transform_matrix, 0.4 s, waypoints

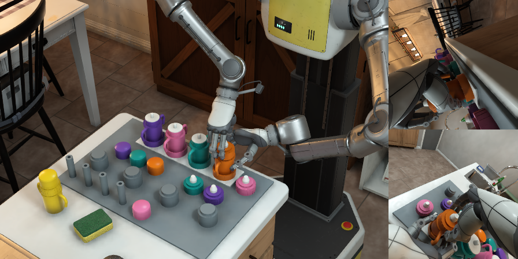R 542 29 118, 0 0 -100, 96 26 0, 58, tips 13 14 134, 26 88 135, 7 88 136, -11 43 71. L 535 29 54, 94 -12 -32, 12 99 0, 49, tips 13 -17 134, 25 -83 135, 7 -83 135, -11 -83 131. Base. Camera 1700 908 1366, -59 -51 -63, -63 77 -3
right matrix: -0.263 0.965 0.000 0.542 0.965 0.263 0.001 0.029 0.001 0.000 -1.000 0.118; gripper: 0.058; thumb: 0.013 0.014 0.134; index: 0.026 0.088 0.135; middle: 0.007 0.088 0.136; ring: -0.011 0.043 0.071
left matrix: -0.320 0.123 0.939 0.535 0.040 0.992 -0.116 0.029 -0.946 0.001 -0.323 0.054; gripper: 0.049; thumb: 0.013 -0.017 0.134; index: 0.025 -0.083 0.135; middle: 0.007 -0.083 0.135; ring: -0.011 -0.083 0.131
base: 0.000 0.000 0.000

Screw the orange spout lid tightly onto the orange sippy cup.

right matrix: -0.183 0.983 0.000 0.540 0.983 0.183 -0.001 0.031 -0.001 0.000 -1.000 0.117; gripper: 0.037; thumb: 0.015 0.038 0.130; index: 0.024 0.075 0.134; middle: 0.007 0.075 0.133; ring: -0.011 0.043 0.069
left matrix: -0.320 0.123 0.939 0.535 0.039 0.992 -0.117 0.029 -0.947 0.000 -0.323 0.054; gripper: 0.034; thumb: 0.017 -0.072 0.111; index: 0.022 -0.051 0.126; middle: 0.006 -0.065 0.130; ring: -0.011 -0.075 0.130
